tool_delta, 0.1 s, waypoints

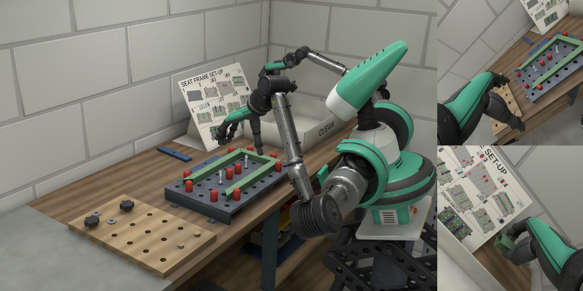R 224 629 2158, -20 96 22, -90 -26 35, 20, tips 15 28 124, 24 63 125, 7 64 125, -10 43 56, -22 42 51. L 71 534 1242, 0 100 0, 73 0 -69, 96, tips 15 12 123, 21 -106 124, 4 -106 125, -13 -107 122, -28 -104 102. Base. Camera 804, 0 40 92, 100 -1 0

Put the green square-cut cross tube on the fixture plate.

R571473480498504482486t502525491i498487496m499489495r499500500l501499501 L500501499500500499500 B500500500
